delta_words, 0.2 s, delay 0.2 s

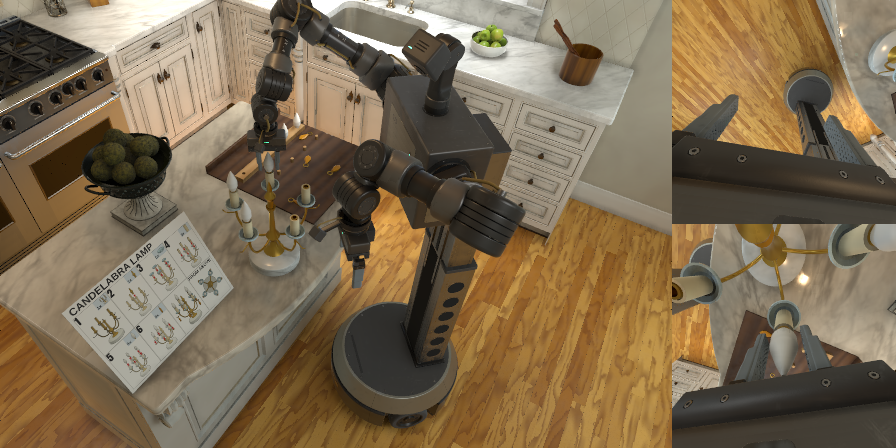R -170 1037 1226, 0 100 0, -99 0 -11, 41. L 66 900 736, 0 100 0, -21 0 98, 110. Base. Camera 1341, 3 73 69, 100 -4 0

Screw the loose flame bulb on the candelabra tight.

R right 0 tipaway 0 close 16 L right 0 B500500500
